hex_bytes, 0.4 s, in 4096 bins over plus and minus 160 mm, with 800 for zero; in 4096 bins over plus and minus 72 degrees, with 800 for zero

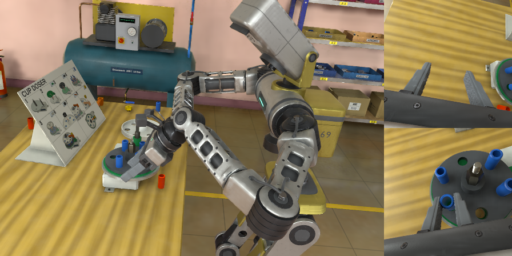R -120 633 1054, -65 76 7, 10 0 100, 22. L -112 519 795, -67 74 6, 9 0 100, 60. Base. Camera 761, 4 44 90, 100 -9 0

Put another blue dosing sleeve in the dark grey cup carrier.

77C7FF899800800800D8480080080080080080073A800800800
